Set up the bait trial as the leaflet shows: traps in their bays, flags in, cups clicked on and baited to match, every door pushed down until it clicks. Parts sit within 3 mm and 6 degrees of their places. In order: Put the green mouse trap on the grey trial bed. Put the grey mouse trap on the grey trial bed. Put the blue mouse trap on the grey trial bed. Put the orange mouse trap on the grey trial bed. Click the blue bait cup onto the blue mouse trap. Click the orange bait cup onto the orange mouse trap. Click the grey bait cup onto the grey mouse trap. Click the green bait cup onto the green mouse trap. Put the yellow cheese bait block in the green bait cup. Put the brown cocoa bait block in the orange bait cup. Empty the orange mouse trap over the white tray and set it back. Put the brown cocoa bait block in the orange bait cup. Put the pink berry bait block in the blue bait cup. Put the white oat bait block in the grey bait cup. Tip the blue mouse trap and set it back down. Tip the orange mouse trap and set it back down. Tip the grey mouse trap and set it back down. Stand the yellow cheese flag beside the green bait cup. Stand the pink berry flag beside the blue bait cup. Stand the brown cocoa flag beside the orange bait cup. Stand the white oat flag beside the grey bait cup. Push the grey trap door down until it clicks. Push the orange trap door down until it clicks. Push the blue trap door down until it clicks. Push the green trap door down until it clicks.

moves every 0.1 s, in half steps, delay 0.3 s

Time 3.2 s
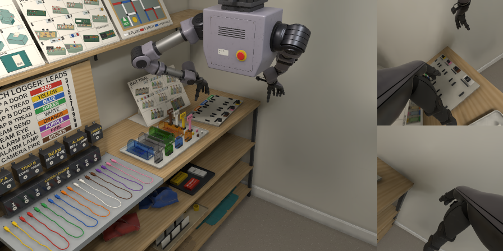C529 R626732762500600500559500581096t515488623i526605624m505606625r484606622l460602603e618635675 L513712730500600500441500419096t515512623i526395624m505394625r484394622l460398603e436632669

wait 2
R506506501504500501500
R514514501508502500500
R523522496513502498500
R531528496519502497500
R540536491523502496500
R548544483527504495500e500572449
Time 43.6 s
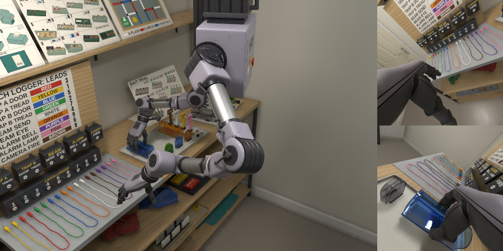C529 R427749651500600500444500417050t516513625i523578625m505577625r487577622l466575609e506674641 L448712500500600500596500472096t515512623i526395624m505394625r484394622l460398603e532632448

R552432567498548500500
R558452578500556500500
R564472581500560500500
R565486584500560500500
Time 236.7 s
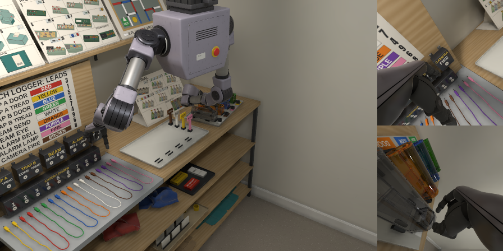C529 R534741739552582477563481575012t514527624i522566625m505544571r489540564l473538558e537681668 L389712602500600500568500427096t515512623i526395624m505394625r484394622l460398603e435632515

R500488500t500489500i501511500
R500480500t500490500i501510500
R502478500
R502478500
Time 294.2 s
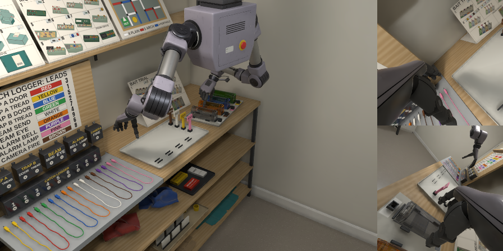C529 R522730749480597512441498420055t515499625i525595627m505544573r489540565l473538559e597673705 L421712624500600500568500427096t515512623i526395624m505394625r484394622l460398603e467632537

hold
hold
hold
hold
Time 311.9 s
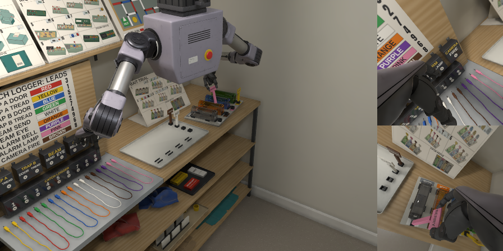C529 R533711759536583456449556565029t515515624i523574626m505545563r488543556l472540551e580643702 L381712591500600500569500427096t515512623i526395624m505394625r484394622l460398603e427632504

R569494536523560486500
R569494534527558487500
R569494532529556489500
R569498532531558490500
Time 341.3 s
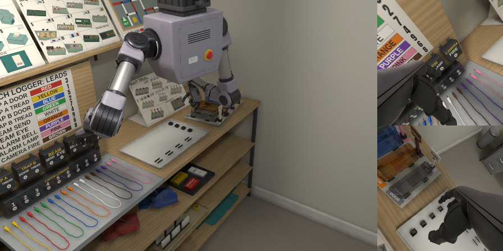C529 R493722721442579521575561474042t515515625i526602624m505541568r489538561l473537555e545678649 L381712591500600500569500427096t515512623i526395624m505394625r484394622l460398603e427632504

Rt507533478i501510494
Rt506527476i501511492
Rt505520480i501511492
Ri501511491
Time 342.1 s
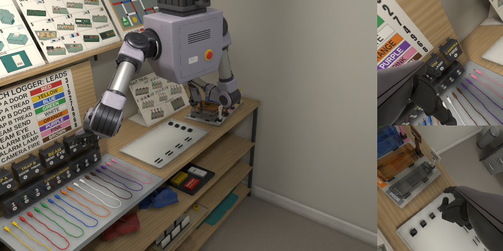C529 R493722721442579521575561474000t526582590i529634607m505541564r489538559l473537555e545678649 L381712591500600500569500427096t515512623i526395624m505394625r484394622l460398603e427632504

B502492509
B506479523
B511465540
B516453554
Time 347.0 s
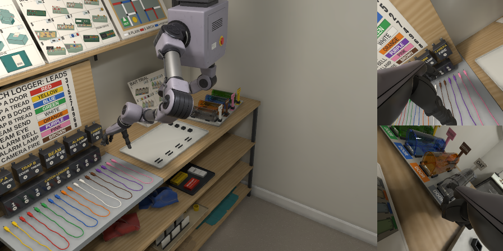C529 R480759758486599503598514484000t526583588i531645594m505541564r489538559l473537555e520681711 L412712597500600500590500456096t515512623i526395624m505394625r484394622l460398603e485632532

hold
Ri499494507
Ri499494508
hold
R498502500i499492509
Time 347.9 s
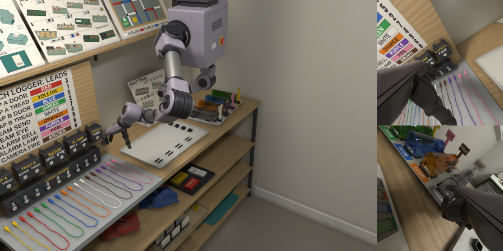C529 R480759758488599503598513484000t526583588i530644596m505541564r489538559l473537555e519681711 L412712597500600500590500456096t515512623i526395624m505394625r484394622l460398603e485632532

R463468525500500508500i500502497
R474470540500502508500
R504482566501506506500
R532492588502508502500
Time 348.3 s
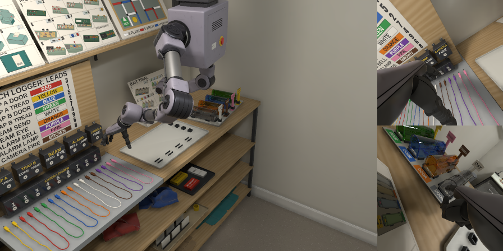C529 R475754760484599503597516484000t526583588i530642598m505541564r489538559l473537555e517681712 L412712597500600500590500456096t515512623i526395624m505394625r484394622l460398603e485632532

R545498594500510500500
R542498579500508500500
R533498563500506500500
R521500539500504500500
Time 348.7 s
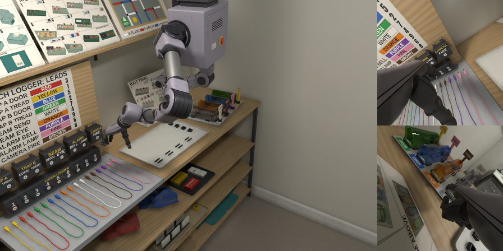C529 R475750773480598505596520481000t526583588i530643596m505541564r489538559l473537555e518680722 L412712597500600500590500456096t515512623i526395624m505394625r484394622l460398603e485632532

R509500518
hold
hold
hold
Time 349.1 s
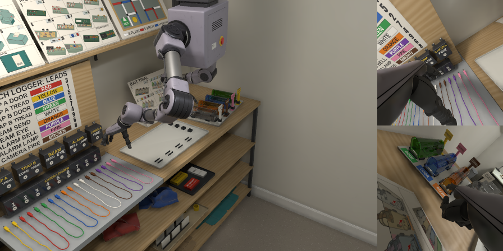C529 R482750786481598505595520476000t526583588i530643596m505541564r489538559l473537555e522677733 L412712597500600500590500456096t515512623i526395624m505394625r484394622l460398603e485632532

hold
R498502498
hold
R498500498
hold
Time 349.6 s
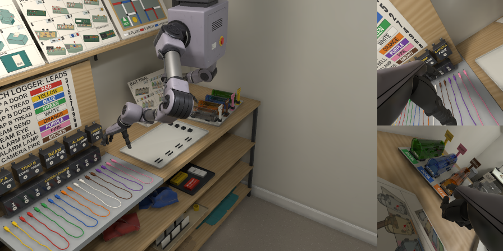C529 R482750786481598505595520476000t526583588i530643596m505541564r489538559l473537555e522677734 L412712597500600500590500456096t515512623i526395624m505394625r484394622l460398603e485632532

hold
R514508492
R527516487500500498500
R536520484499500496500
R529520487499500496500
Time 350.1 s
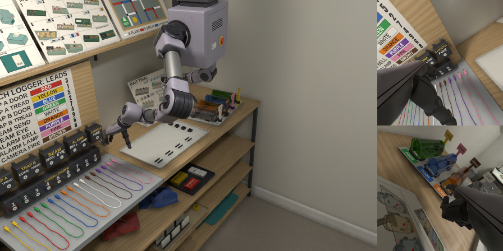C529 R482750786481598505595520476000t526583588i530643596m505541564r489538559l473537555e522677733 L412712597500600500590500456096t515512623i526395624m505394625r484394622l460398603e485632532

R525520488499500496500
R521518488i500500501
R518518491i500498503
R515516495
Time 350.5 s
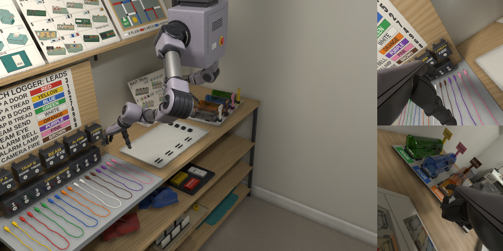C529 R488753784483598505595518476000t526583588i530643597m505541564r489538559l473537555e525678732 L412712597500600500590500456096t515512623i526395624m505394625r484394622l460398603e485632532

R511516496i500499502
R507516495500500500500i500501500
Ri500501499
Ri500502497
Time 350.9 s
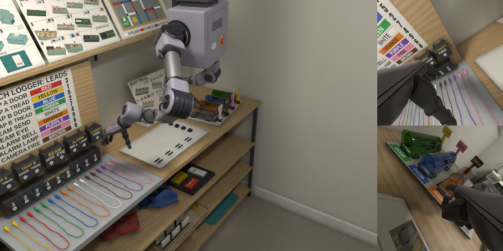C529 R491757782484599505596516476000t526583588i530642598m505541564r489538559l473537555e527678730 L412712597500600500590500456096t515512623i526395624m505394625r484394622l460398603e485632532

Ri501505493
Ri501505493
Ri501504493
Ri501504493
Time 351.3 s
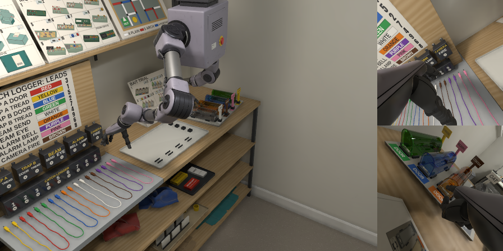C529 R492758781486599505596514476000t526583588i530644596m505541564r489538559l473537555e526678730 L412712597500600500590500456096t515512623i526395624m505394625r484394622l460398603e486632532

Ri500503495
Ri501504494
Ri500501499
R493492503i499496506
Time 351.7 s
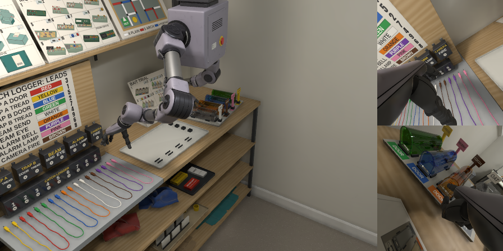C529 R492759781485599504596515476000t526583588i531649590m505541564r489538559l473537555e527678730 L412712597500600500590500456096t515512623i526395624m505394625r484394622l460398603e485632532

R484480507i499493510
R473470515500500502500i499496506
R464470520501500504500
R467470532501502506500
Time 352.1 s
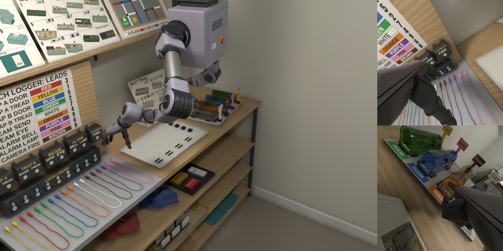C529 R492759781484599505596516476000t526583588i531650588m505541564r489538559l473537555e527678730 L412712597500600500590500456096t515512623i526395624m505394625r484394622l460398603e485632532

R481472547501502506500i500501498
R509480571501502504500
R536490588501504504500
R552498587i500503496
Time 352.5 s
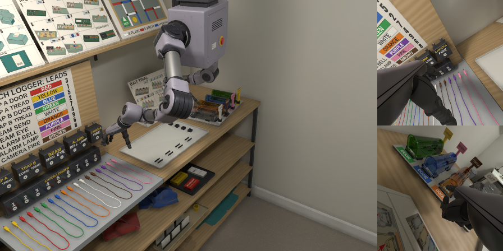C529 R485753785482598505595519476000t526583588i530645596m505541564r489538559l473537555e524677733 L412712597500600500590500456096t515512623i526395624m505394625r484394622l460398603e486632532

R556504578500504500500
R549512542500502498500
R544520506499500494500i500502498
R537526487497500493500
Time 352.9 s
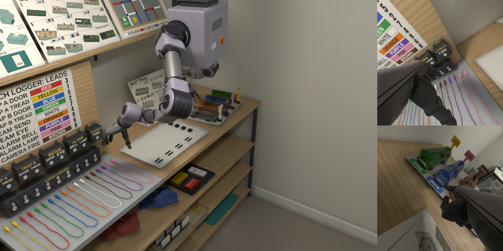C529 R491750802479598506594522474000t526583588i530643598m505541564r489538559l473537555e526673745 L412712597500600500590500456096t515512623i526395624m505394625r484394622l460398603e485632532

R525524486499500494500i500501498
R520520490i500502497
R518520489499500496500i500501498
R514518492i500499501
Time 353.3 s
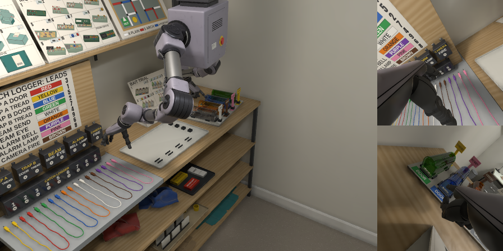C529 R500754806482598505594518473000t526583588i531645595m505541564r489538559l473537555e528671748 L412712597500600500590500456096t515512623i526395624m505394625r484394622l460398603e485632532

R507516495i500496504
R505512497i499493507
Ri499491510
hold
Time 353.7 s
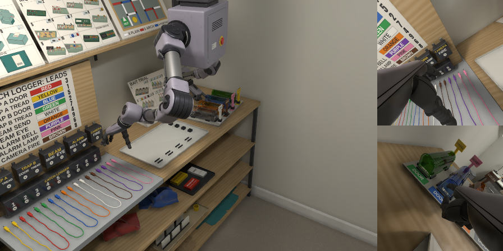C529 R504758804485599505595515473000t526583588i531646593m505541564r489538559l473537555e527672747 L412712597500600500590500456096t515512623i526395624m505394625r484394622l460398603e485632532

R498504498i499495506
Ri499495506
Ri499495506
hold
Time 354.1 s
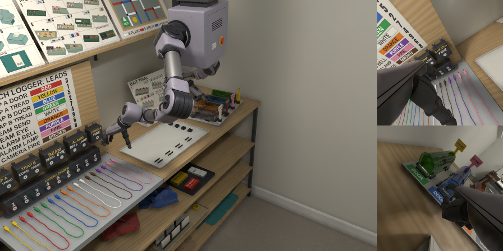C529 R505758804487599505595514473000t526583588i530643596m505541564r489538559l473537555e527672747 L412712597500600500590500456096t515512623i526395624m505394625r484394622l460398603e486632532

R492498500501500506500
R485486505
R473476511502500509500i499495506
R464470520502500509500
R468468530502500509500i500502498
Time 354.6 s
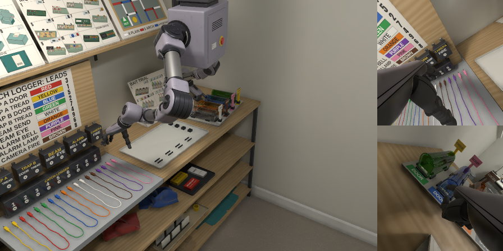C529 R504758804486599505595514473000t526583588i530643598m505541564r489538559l473537555e527672747 L412712597500600500590500456096t515512623i526395624m505394625r484394622l460398603e486632532

R475468544502500511500i500504495
R504476564502498509500
R533486584501498506500
R553498585499498504500
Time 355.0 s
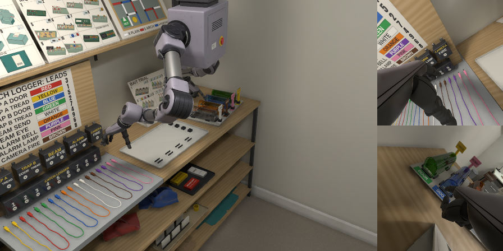C529 R497751810480598506594521473000t526583588i530641600m505541564r489538559l473537555e526670751 L412712597500600500590500456096t515512623i526395624m505394625r484394622l460398603e485632532

R555502574
R551512542500498498500
R543520508499498494500
R533526488498500489500
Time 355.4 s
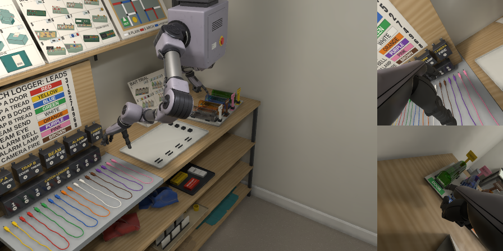C529 R506750827476597506593524474000t526583588i530643597m505541564r489538559l473537555e522664761 L412712597500600500590500456096t515512623i526395624m505394625r484394622l460398603e485632532

R525526486498500489500
R518522491500500492500i500501499
R518520489499500494500i500502498
R516518491500500498500
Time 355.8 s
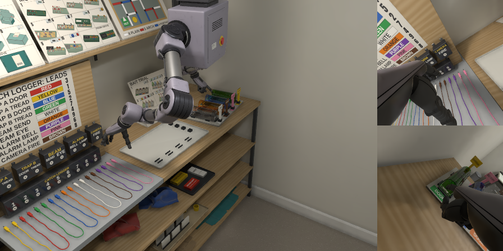C529 R513753827481598505595520474000t526583588i530643598m505541564r489538559l473537555e520663762 L412712597500600500590500456096t515512623i526395624m505394625r484394622l460398603e485632532

R514518492502500502500i500502498
R511514494i500501499
Ri500499501
Ri500499500
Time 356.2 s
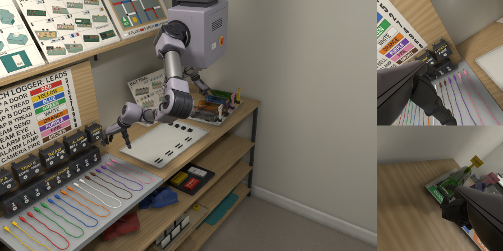C529 R516757826484599504595517475000t526583588i530644596m505541564r489538559l473537555e517662762 L412712597500600500590500456096t515512623i526395624m505394625r484394622l460398603e486632532

hold
Ri500497503
Ri499494507
R498502500i499493509
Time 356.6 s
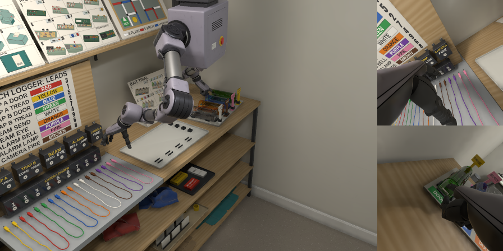C529 R517758825484599505595517475000t526583588i531646593m505541564r489538559l473537555e517663761 L412712597500600500590500456096t515512623i526395624m505394625r484394622l460398603e485632532

R491496502i499494507
R480484506499498504500
R469474512500498508500i499494507
R464466518502500511500i499495506
R464460518504500513500i500502498
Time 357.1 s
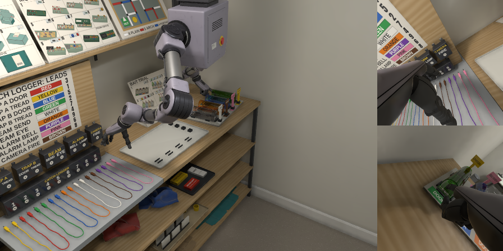C529 R516757825484599505595516475000t526583588i530643597m505541564r489538559l473537555e517663761 L412712597500600500590500456096t515512623i526395624m505394625r484394622l460398603e485632532

R464452518503496515500i501504495
R475434505501488515500i501505494
R487414493502480513500
R497406473502474511500
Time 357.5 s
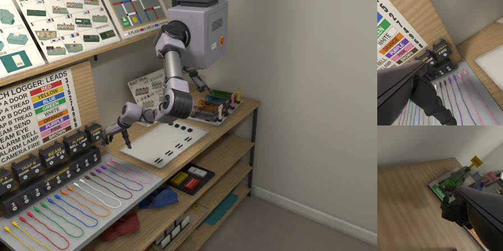C529 R509750829477597506594524476000t526583588i530639601m505541564r489538559l473537555e522663762 L412712597500600500590500456096t515512623i526395624m505394625r484394622l460398603e485632532

R498408455500472508500
R497424430499474506500
R495446409497476504500
R494466395495478503500
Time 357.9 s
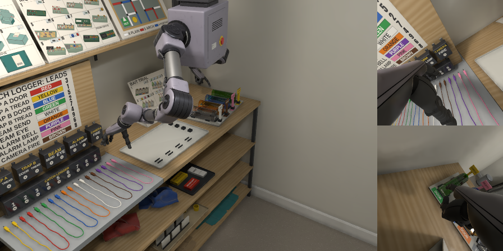C529 R506730824468595504594532492000t526583588i530643597m505541564r489538559l473537555e548658763 L412712597500600500590500456096t515512623i526395624m505394625r484394622l460398603e485632532

R492476395496482501500
R491480397498484502500
R493482399498484502500
R494486413498486502500
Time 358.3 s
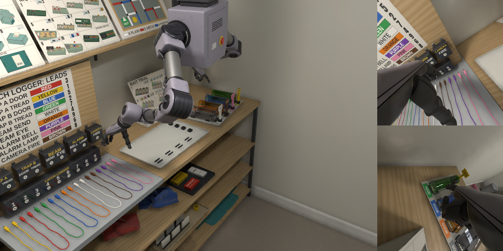C529 R504722807467594499594533505000t526583588i530643597m505541564r489538559l473537555e562651762 L412712597500600500590500456096t515512623i526395624m505394625r484394622l460398603e485632532

R495490440498490500500
R497494465
R499498485
R500500498
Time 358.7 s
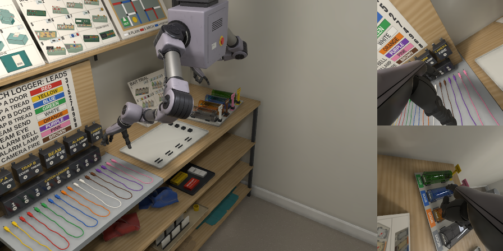C529 R503718787467594495593534515000t526583588i530643597m505541564r489538559l473537555e570653754 L412712597500600500590500456096t515512623i526395624m505394625r484394622l460398603e485632532

hold
Rt500501498
Rt500499501i500498503m500499501
Rt496485519i499490511m500498514r500498506l500499501
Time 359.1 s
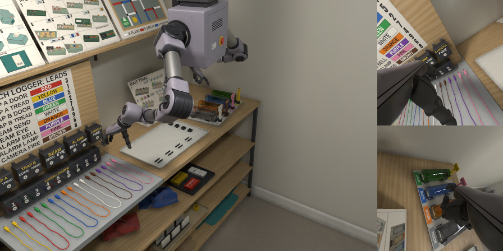C529 R503718785467594494593534516000t526583588i530643597m505541564r489538559l473537555e570654752 L412712597500600500590500456096t515512623i526395624m505394625r484394622l460398603e485632532

Rt492453537i497476521m500512543r501500531l501496517
Rt490426535i496468523m500546558r499525557l499509543
Rt492422518i497476515m500558546r496561556l492544552
Rt496444501i498484508m500549519r495562533l487565533
Rt498471496i499493503m500525502l488557506
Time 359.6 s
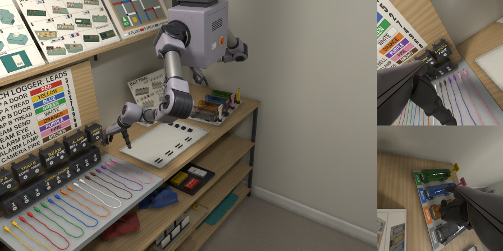C529 R503718785467594494593534516012t521558615i528628612m505542592r490534577l474532564e570654752 L412712597500600500590500456096t515512623i526395624m505394625r484394622l460398603e485632532

Rm500515500r498519498l494528494
Rm500509500r499511498l498510495
hold
hold
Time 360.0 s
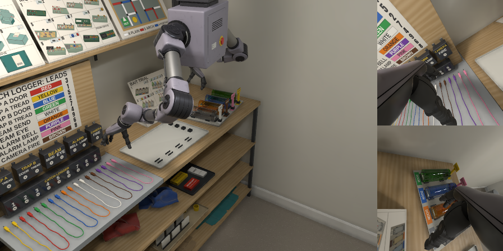C529 R503718785467594494593534516095t515492624i526606624m505598625r485596624l462592608e570654752 L412712597500600500590500456096t515512623i526395624m505394625r484394622l460398603e485632532

hold
hold
hold
hold
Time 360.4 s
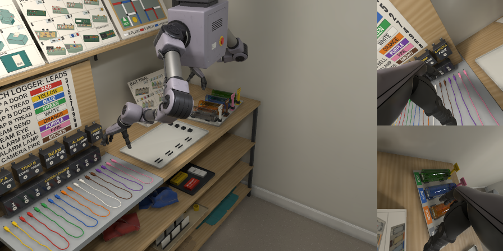C529 R503718785467594494593534516096t515488623i526606624m505606625r484606622l461600604e570654752 L412712597500600500590500456096t515512623i526395624m505394625r484394622l460398603e485632532

hold
hold
hold
hold
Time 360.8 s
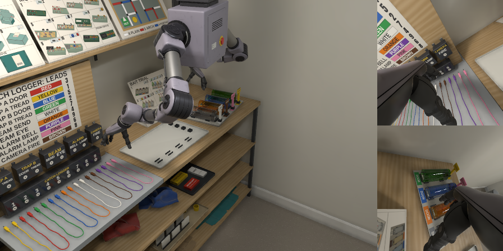C529 R503718785467594494593534516096t515488623i526606624m505606625r484606622l461600604e570654752 L412712597500600500590500456096t515512623i526395624m505394625r484394622l460398603e485632532

hold
hold
hold
hold
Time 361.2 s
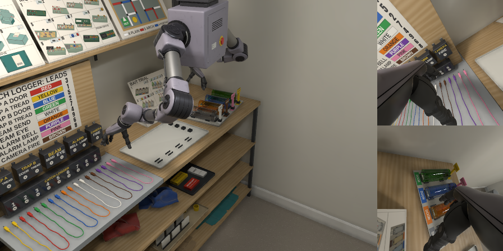C529 R503718785467594494593534516096t515488623i526606624m505606625r484606622l461600604e570654752 L412712597500600500590500456096t515512623i526395624m505394625r484394622l460398603e485632532

done
